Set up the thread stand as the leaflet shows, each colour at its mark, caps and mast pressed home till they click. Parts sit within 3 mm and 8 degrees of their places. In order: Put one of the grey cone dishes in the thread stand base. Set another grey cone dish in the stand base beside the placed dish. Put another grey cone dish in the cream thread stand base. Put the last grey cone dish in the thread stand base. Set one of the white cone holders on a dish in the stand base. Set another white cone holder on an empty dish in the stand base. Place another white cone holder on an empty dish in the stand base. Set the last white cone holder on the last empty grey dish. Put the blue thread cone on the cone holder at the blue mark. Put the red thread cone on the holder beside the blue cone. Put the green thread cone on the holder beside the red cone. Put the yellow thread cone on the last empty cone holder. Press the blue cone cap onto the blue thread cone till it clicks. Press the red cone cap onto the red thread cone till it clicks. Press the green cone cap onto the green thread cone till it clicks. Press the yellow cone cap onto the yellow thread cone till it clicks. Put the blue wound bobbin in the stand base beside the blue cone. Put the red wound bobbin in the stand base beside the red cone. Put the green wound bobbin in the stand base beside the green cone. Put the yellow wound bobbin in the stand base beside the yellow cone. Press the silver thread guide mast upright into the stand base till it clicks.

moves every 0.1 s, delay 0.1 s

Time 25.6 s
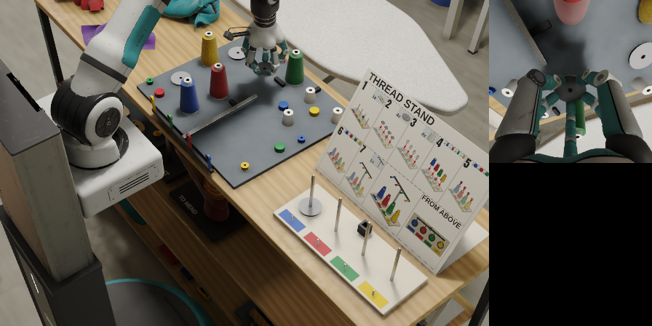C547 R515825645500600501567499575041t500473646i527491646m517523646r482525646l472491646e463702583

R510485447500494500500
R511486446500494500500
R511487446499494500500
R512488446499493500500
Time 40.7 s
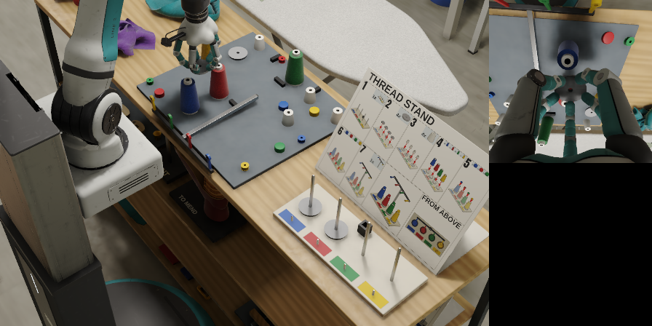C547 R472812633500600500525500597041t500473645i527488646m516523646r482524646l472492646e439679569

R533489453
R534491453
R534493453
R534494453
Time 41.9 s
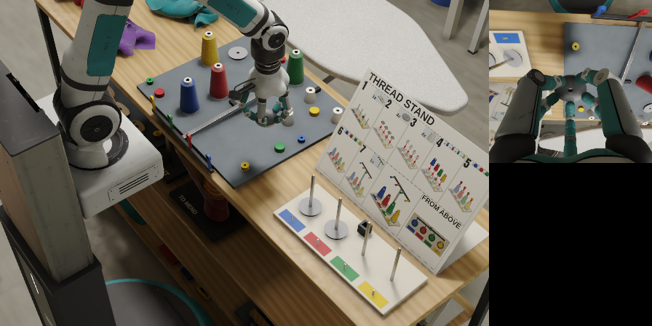C547 R516804574500600501525500597041t500473645i527488646m516523646r482524646l472492646e447673542

R535495453
R534496453
R534496453
R534495453
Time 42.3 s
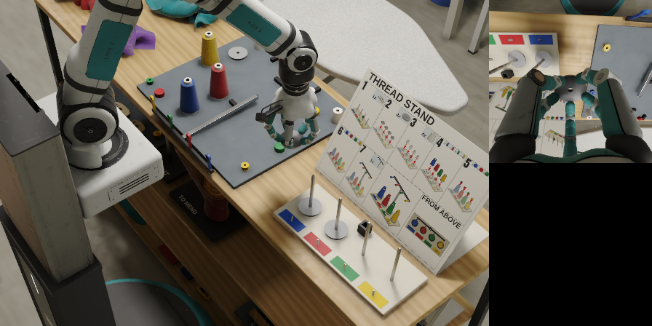C547 R530802554500600500525500597041t500473645i527488646m516523646r482524646l472492646e453674537

R533496453
R533497453
R533498454
R533498454
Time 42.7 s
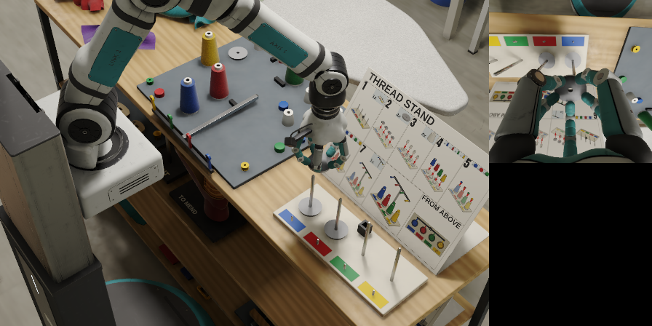C547 R545801534500600500525500597041t500473645i527488646m516523646r482524646l472492646e462678531

R533499454
R533502453
R532505455
R528508460
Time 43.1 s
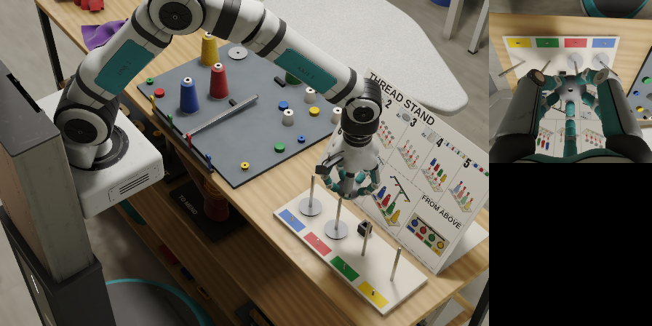C547 R562802512500600500525500597041t500473645i527488646m516523646r482524646l472492646e475687522

R523511467
R514512479
R506511490
R501505497
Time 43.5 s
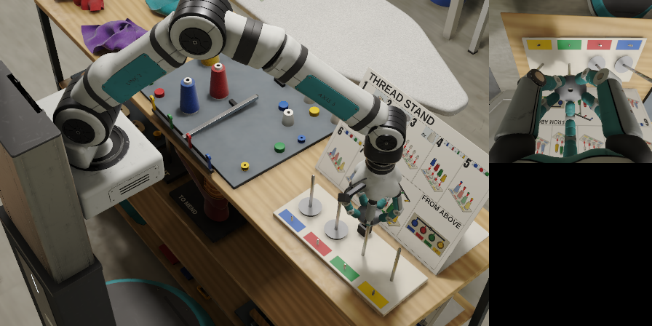C547 R569808502500600500525500597041t500473645i527488646m516523646r482524646l472492646e482694518

R499501500
hold
hold
hold
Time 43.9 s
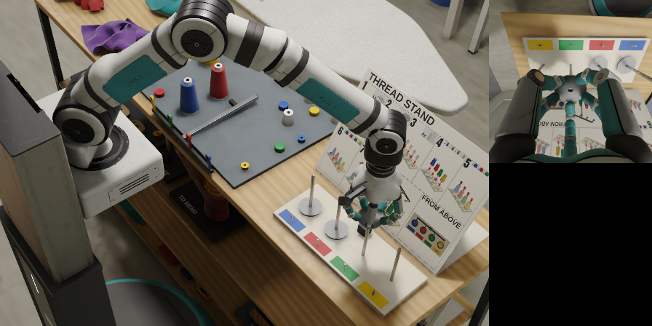C547 R569808502500600500525500597041t500473645i527488646m516523646r482524646l472492646e482694517

hold
R498499501
hold
R498498501
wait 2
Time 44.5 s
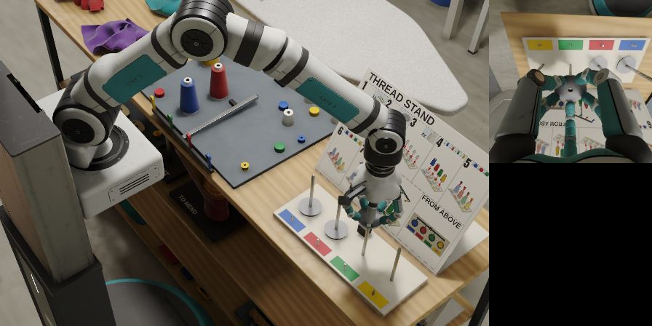C547 R569808502500600500525500597041t500473645i527488646m516523646r482524646l472492646e482694518

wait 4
R499503501
R499508501
R499511500
R499513500
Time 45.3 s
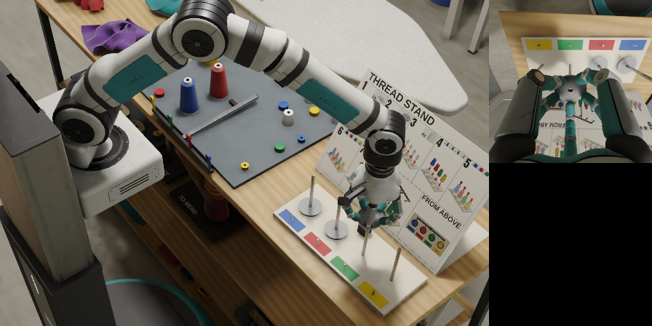C547 R569810503500600500525500597041t500473645i527488646m516523646r482524646l472492646e483695518

R498519500
R498524500
R499526500
R499527500
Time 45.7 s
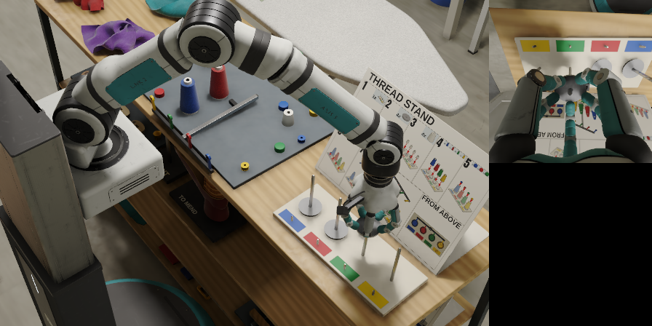C547 R569820502500600500525500597041t500473645i527488646m516523646r482524646l472492646e487699517

R499527500
R498527500
R498527500
R499525500
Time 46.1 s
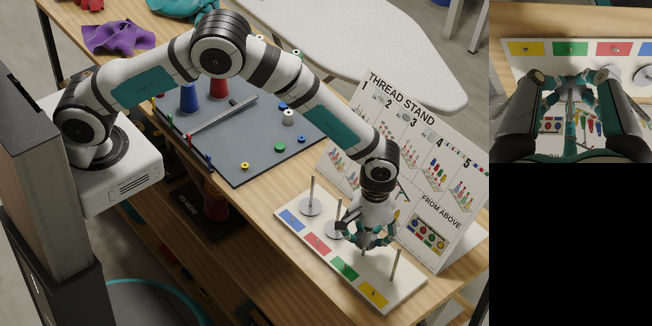C547 R569832502500600500525500597041t500473645i527488646m516523646r482524646l472492646e491706516

R499518500
R499509500
R498502501
R498500501
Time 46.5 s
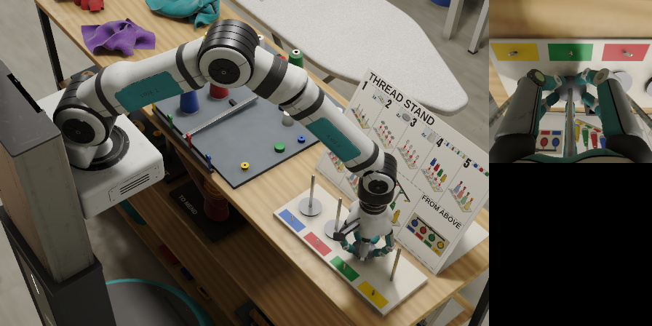C547 R569839502500600500525500597041t500473645i527488646m516523646r482524646l472492646e493709516

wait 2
Rm489483490
Rt500508496i487508493m492488493r510487493l514503493
Rt500498499i498504498m499498498r503497498l503500498
Rt500492501i506501501m504505501r498504500l494497501
R499499500t500490501i508501501m506506501r497506500l493497501
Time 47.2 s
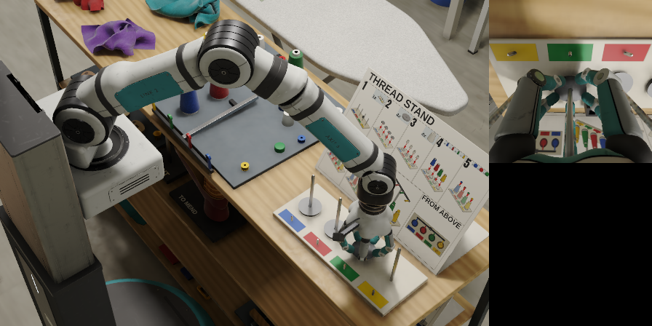C547 R569839503500600500525500597041t500473645i527488646m516523646r482524646l472492646e493709516

Rt500492502i508500502m506506502r496507501
Rt500497501i504500501m503503501r498503501
Ri501500500
hold
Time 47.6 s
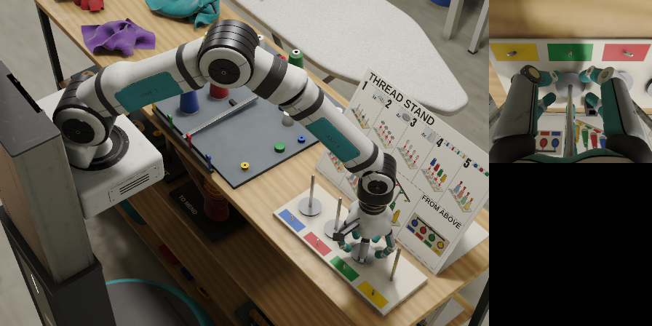C547 R569839503500600500525500597056t500464647i534489647m522529647r479530647l466489647e493709516

hold
R499491500t500497500i503499500m501503500r498502500l497499500
R498480501t500496500i504498500m502503500r498503500l496499500
R498463503l497499500
R496452507i502499500
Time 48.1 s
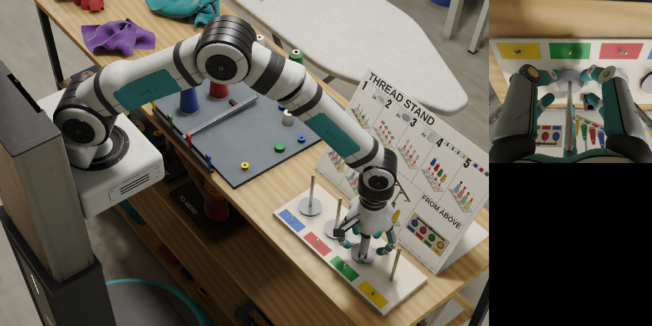C547 R569831503500600500525500597062t500460647i537488647m523531647r477532647l463488647e490704517

R492448516500501500500
R489452526
R485463536500501501500
R481475545500502501500
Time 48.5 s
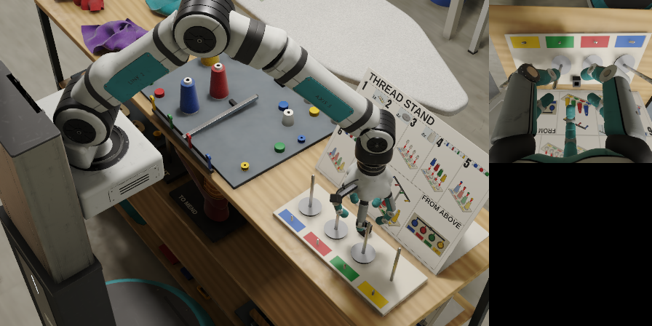C547 R566813511501600500526500597064t500460647i538488647m523532647r477532647l462488647e483694520

R479487550500503500500
R479495552501504500500
R478501552501504500500
R478504551500505500500
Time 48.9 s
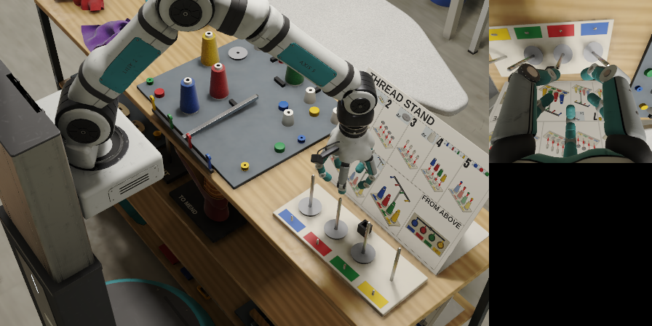C547 R557809533500600500531500595064t500460647i538488647m523532647r477532647l462488647e475687529

R478505551500505501500
R479505552501505500500
R479505552501505500500
R479505552501506500500
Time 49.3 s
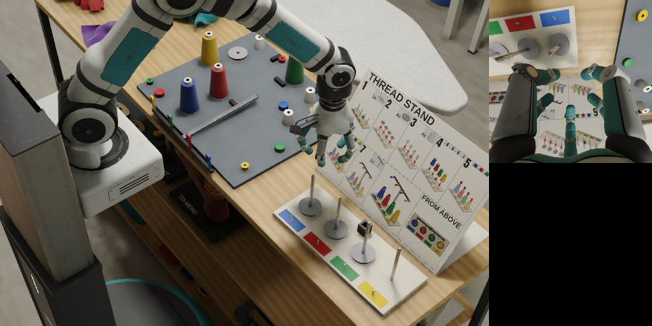C547 R548811555500600500538500593064t500460647i538488647m523532647r477532647l462488647e471684538

R479505552501506500500
R478505551500506500500
R479505551500506500500
R479505552501506500500
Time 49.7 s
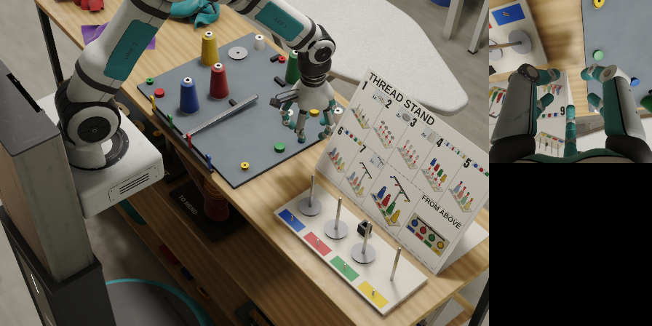C547 R539813577500600499546501589064t500460647i538488647m523532647r477532647l462488647e468684547

R479505552501506500500
R479505551501506501500
R479505551501506501500
R479505551501506500500
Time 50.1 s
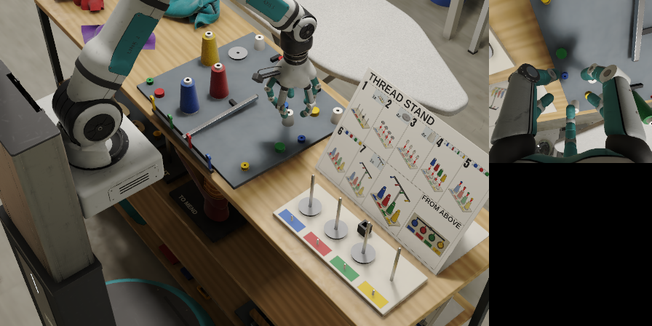C547 R530816600500600499554501584064t500460647i538488647m523532647r477532647l462488647e466686557

R479505551501506500500
R480504551501505500500
R480504551501505500500
R479505551500505500500
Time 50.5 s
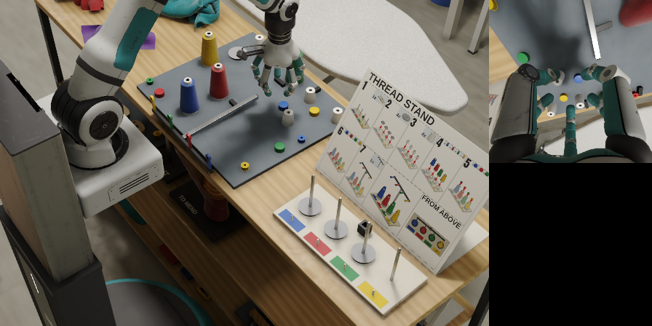C547 R521818623500600500561500579064t500460647i538488647m523532647r477532647l462488647e464690568

R479505551500505500500
R479505551501505500500
R479505550501504500500
R480505550501504500500
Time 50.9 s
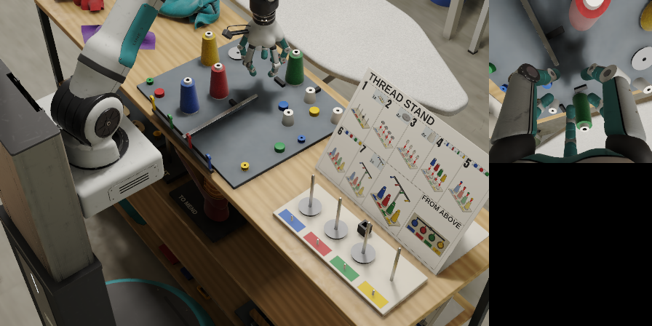C547 R512821645500600499567500574064t500460647i538488647m523532647r477532647l462488647e461697580

R480505551501504500500
R480506551501503500500
R479508550
R480511548
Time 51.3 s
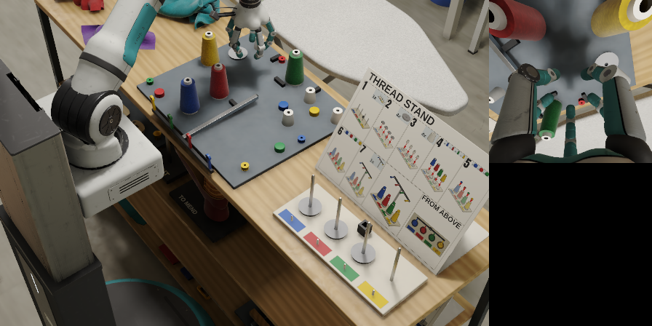C547 R503824668500600499571500571064t500460647i538488647m523532647r477532647l462488647e459707591

R483514542
R486517533
R491516520
R496512508
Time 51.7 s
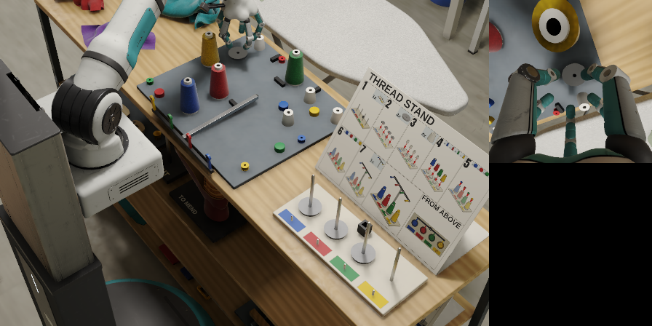C547 R496831685500600499570501571064t500460647i538488647m523532647r477532647l462488647e456721602

R499506501
hold
hold
hold
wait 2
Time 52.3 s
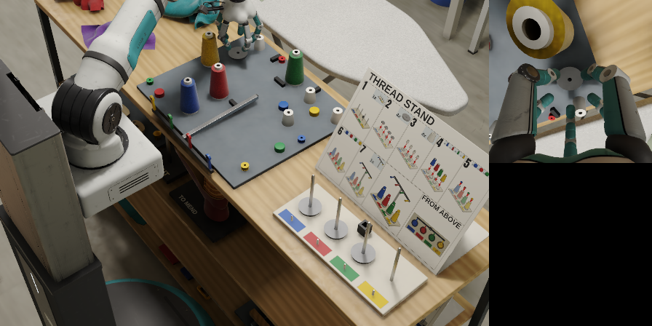C547 R496834686500600500570500571064t500460647i538488647m523532647r477532647l462488647e456725603

R501498497
hold
hold
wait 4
R499505498
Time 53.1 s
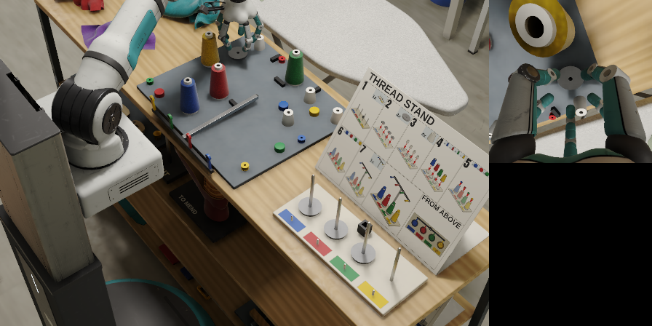C547 R496833686500600500570500571064t500460647i538488647m523532647r477532647l462488647e456725603

R498512498
R498517498
R499518498
R500515498
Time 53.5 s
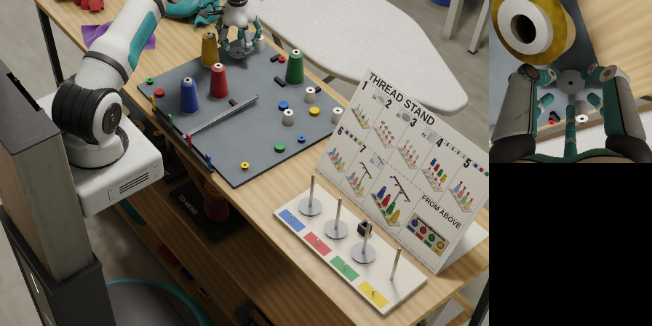C547 R496838685500600500570500571064t500460647i538488647m523532647r477532647l462488647e456727604

R500510499
hold
hold
R500498498t500502500i498501500m498498500r501498500l502500500
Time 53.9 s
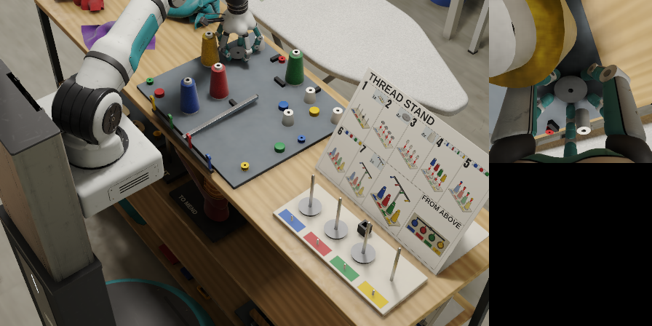C547 R496843685500600500570500571064t500460647i538488647m523532647r477532647l462488647e457730605

R500499498t500506500i495502500m496495500r503495500l505501500
Rt500509500i492503500m494492500r505492500l508503500
Rt500511500i490503500m494491500r507491500l510503500
Rt500503500i493502500m496495500r504495500l505502500
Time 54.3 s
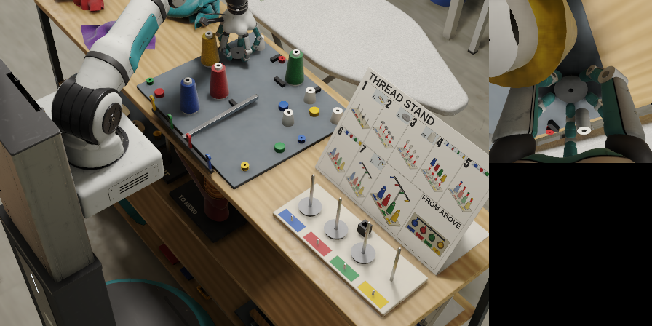C547 R496843685500600500570500571052t500466647i533489647m520527647r480528647l468490647e457730605

Rt500500499i500500499m500500499r500500499l505502500
Rt500509496i490503495m493490495r507491495l508502496
hold
Ri491504497l507502497
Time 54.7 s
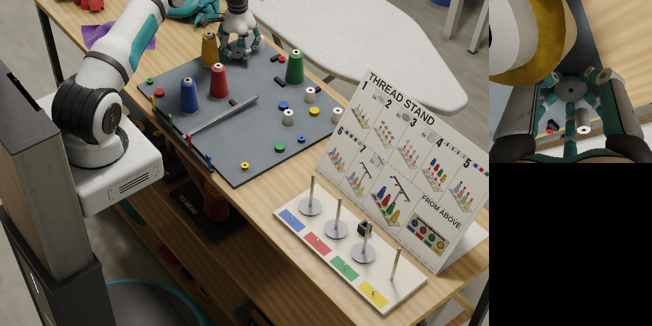C547 R496843685500600500570500571046t500469646i530490646m518525647r481525647l472491646e457730605

Ri493503498r505494498l506502498
Rt500505499i492504497m495493497r506493497l507502497
Rt500506498i490504496m494492496r506492496l508503496
Ri489504496m493491496r507491496l509503496
R499500498t500507497i488505495m493489495r508490495l510504495
R500493497t500508497i487505495m492488494r509489494l512504495
R501485494t500509496i486505494m491487493r509488494l513504494
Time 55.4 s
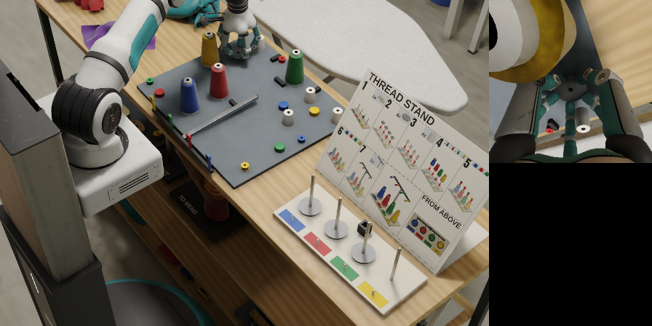C547 R496842685500600500570500571041t500472646i529490646m516523646r482523646l473491646e457729605

R506476483t500510496i484506493r510487493l514505493
R512474470t500511495i483506492m490486491r511486492l515505492
R518477459500499500500t500512495i482507492m489485491r512485492l516506492
R520481452500498500500t500513494i481507491m489484490r512484491l517506491
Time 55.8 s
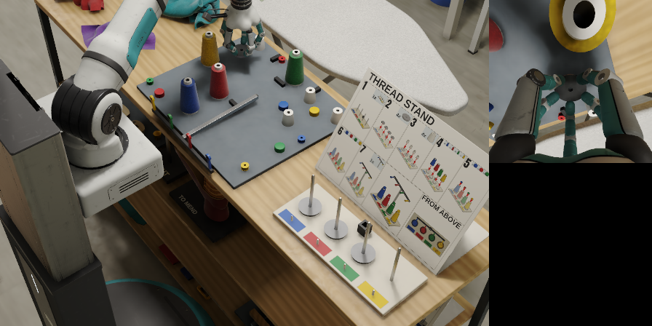C547 R500834677500600500570500571041t500472646i529490646m516523646r482523646l473491646e457720600

R521484450500497500500i480507490m488483489r513483490l519506490
R521486449499497500500t500514493i479508489m487482489r514482489l520507490
R521488449499496500500
R521488449500496500500
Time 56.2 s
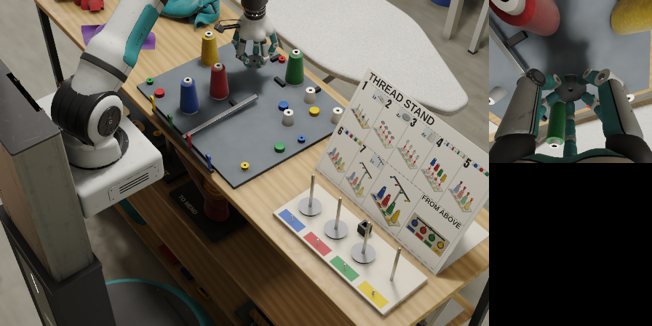C547 R509828656500600500567500574041t500472646i528490646m516523646r482523646l473491646e461706589

R521489449500496500500
R521490448499496500500
R522491448499496500500
R522491449500495500500
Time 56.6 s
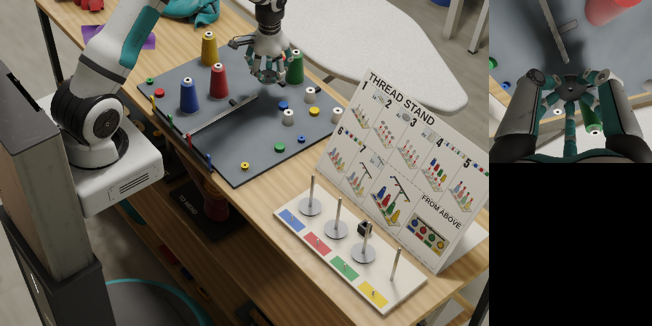C547 R519823632500600500562500579041t500472646i528490646m516523646r482523646l473491646e464695575

R521491449500495500500
R521490449499495500500
R522491448499495500500
R522492448500495500500
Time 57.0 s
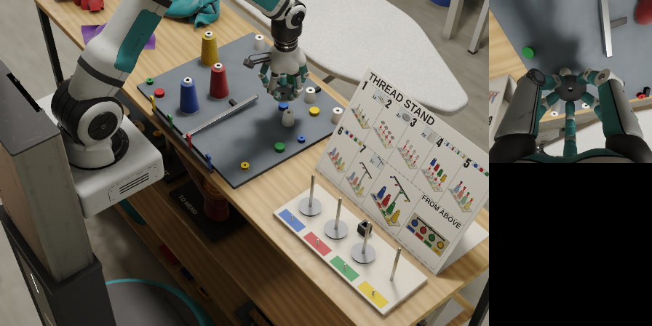C547 R528820613500600500556500583041t500472646i528490646m516523646r482523646l473491646e466691566

R521491449500495500500
R521491449499495500500
R521491448499494500500
R521491449500494500500
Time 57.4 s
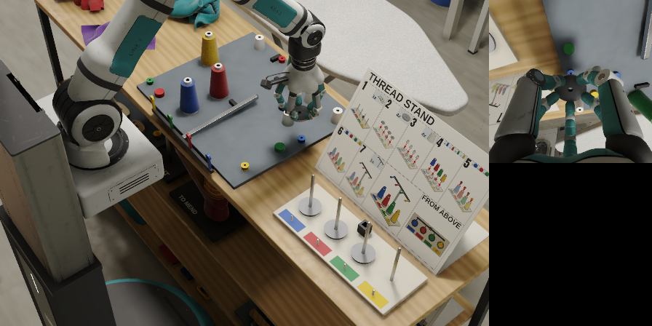C547 R538816588500600500548500588041t500472646i528490646m516523646r482523646l473491646e469687553

R522491449500495500500
R521492449499495500500
R521492449499495499500
R521491449500495499500
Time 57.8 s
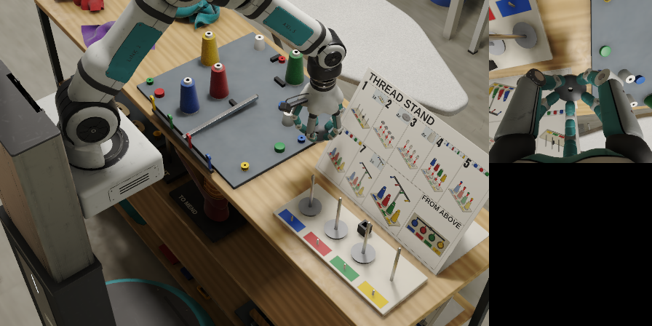C547 R546813569500600500542500591041t500472646i528490646m516523646r482523646l473491646e471686546

R521491449500495500500
R521492449499495500500
R521492449499496500500
R521491449500496500500
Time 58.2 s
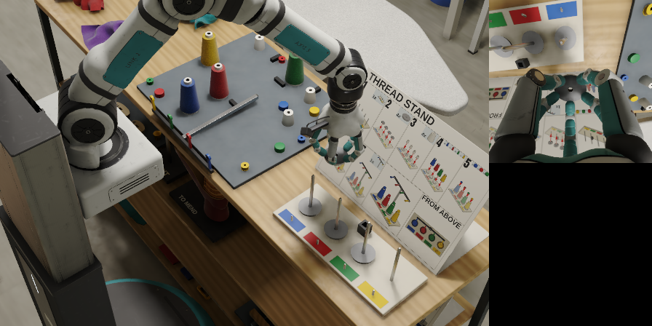C547 R557809545500600500535500594041t500472646i528490646m516523646r482523646l473491646e475687535

R521491449500496500500
R521492450499496499500
R521493450499496499500
R520493449500497500500
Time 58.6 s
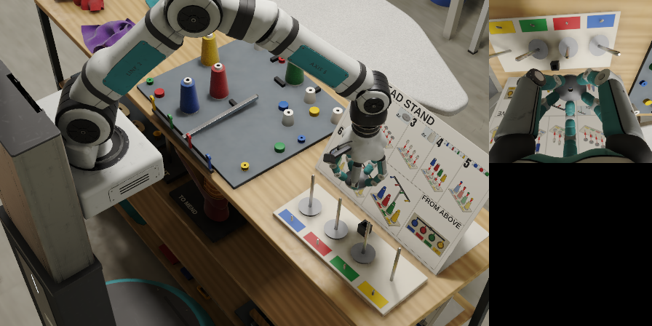C547 R566806526500600500530500596041t500472646i528490646m516523646r482523646l473491646e478690529

R521494449500497500500
R521495449
R521496450499499499500
R520498451
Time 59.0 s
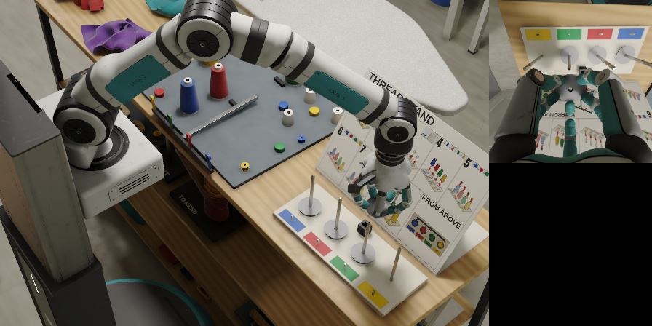C547 R576804501500600500526500597041t500472646i528490646m516523646r482523646l473491646e486698517

R517502456
R514505463
R509507476
R504508488
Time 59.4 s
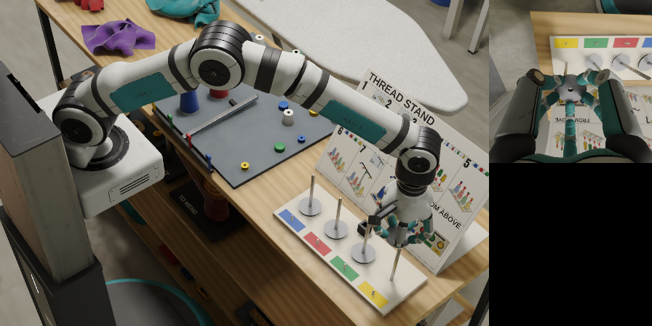C547 R583807486500600500526500597041t500472646i528490646m516523646r482523646l473491646e491707510

R501505496
hold
hold
hold
hold
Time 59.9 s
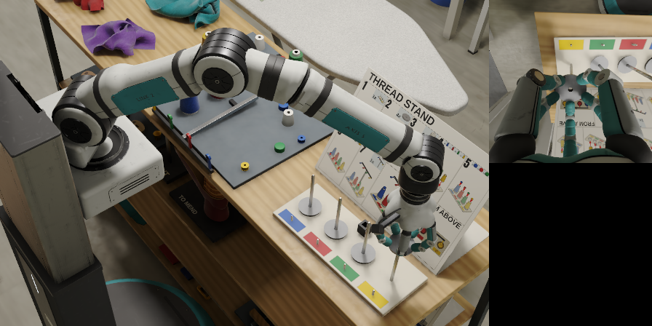C547 R584808485500600500526500597041t500472646i528490646m516523646r482523646l473491646e492708509

R498499501
R497499502
hold
R498498501
hold
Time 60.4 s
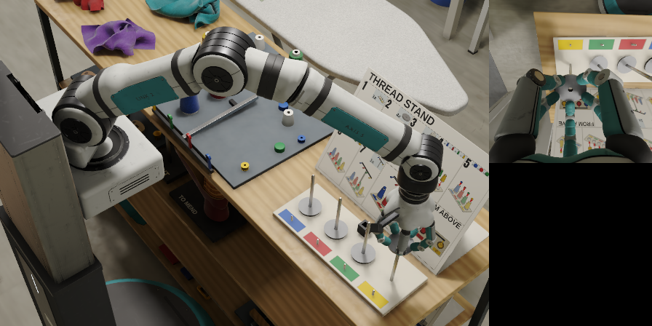C547 R583808485500600500526500597041t500472646i528490646m516523646r482523646l473491646e491708510

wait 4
R499502501
R500506501
R500510501
R499513501
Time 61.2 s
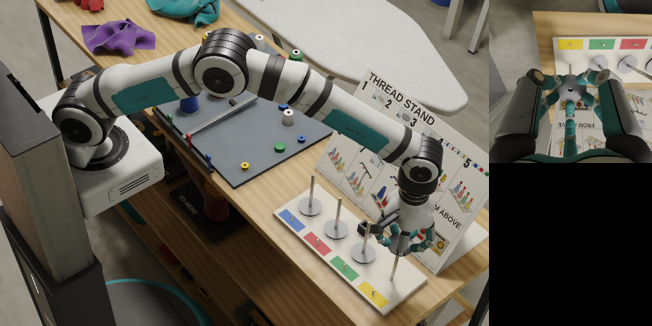C547 R584810485500600500526500597041t500472646i528490646m516523646r482523646l473491646e492708510

R498519500
R498524500
R499527500
R499527500
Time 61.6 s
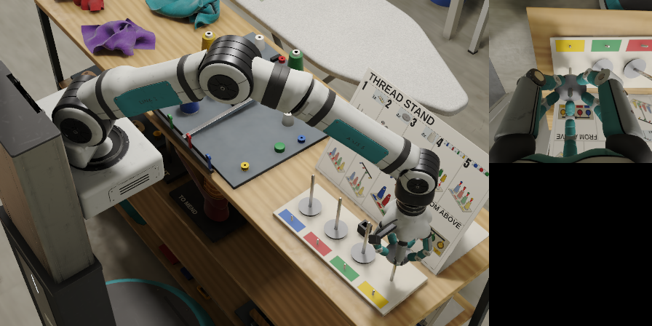C547 R584820485500600500526500597041t500472646i528490646m516523646r482523646l473491646e494712509

R498526500
R498526500
R499527500
R499525501
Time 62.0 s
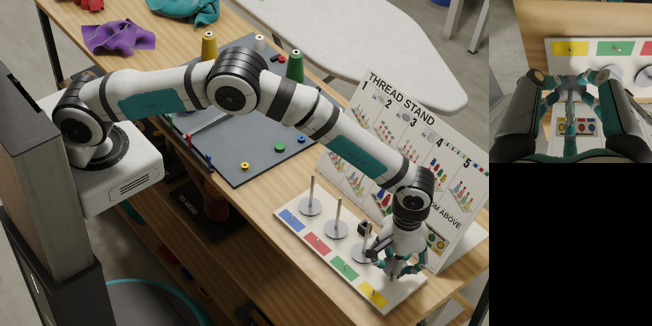C547 R584832485500600500526500597041t500472646i528490646m516523646r482523646l473491646e497718508

R499518501
R498509500
R499502500
hold
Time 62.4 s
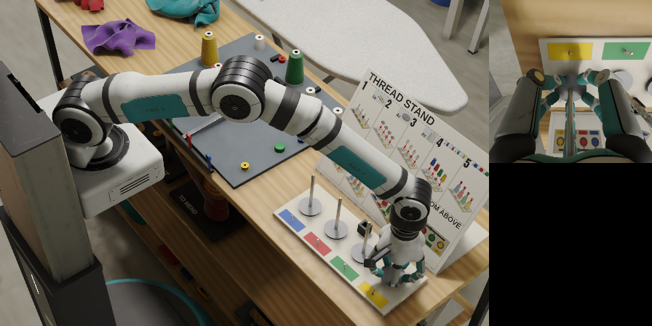C547 R584839485500600500526500597041t500472646i528490646m516523646r482523646l473491646e499723508

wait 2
Rt500512494i481507491m489483490r513484490l518506491
Rt500504497i491504495m495492495r506492495l508503495
R498499500t500495500i502500499m503502499r499502499l497499499
Rt500492501i506499501m505506501r497506501l493498501
Rt500491502i507499501m506507501r496507501l491498502
Rt500495501i505499501l494498501
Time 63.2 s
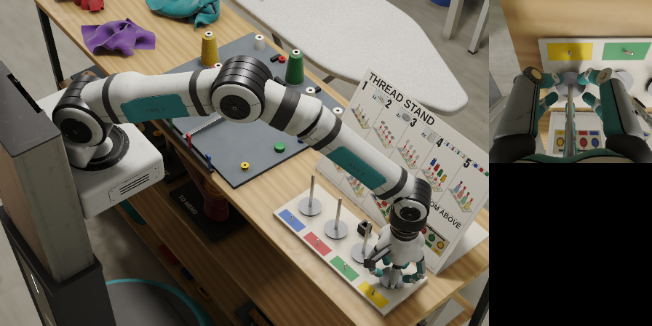C547 R584839485500600500526500597049t500467646i531490646m519526646r481526646l470490646e499723508

Rm502502500r499502500
hold
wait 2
R499490500
R499479501
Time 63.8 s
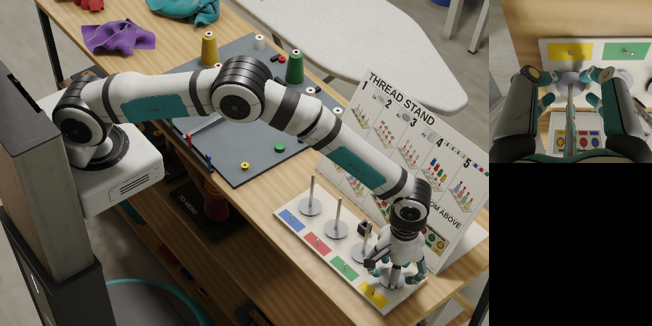C547 R584839485500600500526500597057t500464647i535489647m521529647r479529647l466488646e499723508

R498463503
R496452506t500502500i498500500m499499500r501499500l501501500
R493446512t500505500i495501500m497496500r503496500l504502500
R489449521
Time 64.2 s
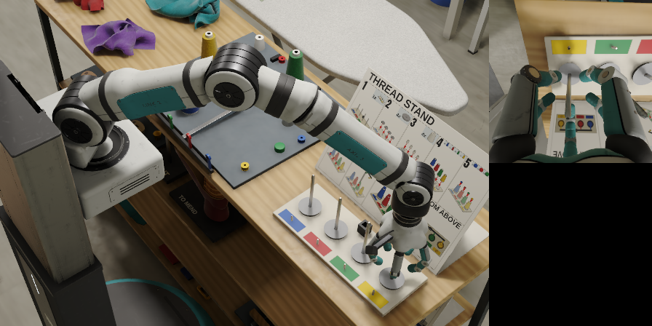C547 R583822487501600500526500597055t500465647i534489647m521529647r479529646l466489646e493711510

R485457532t500505500i495502500m497496500r503496500l504501500
R482467541t500501499i498501499m499498499r501498499l501500499
R479478547t500507498i491503497m494492497r505492497l509503497
R477488550t500501500i499500500m499499500r500499500l502501500
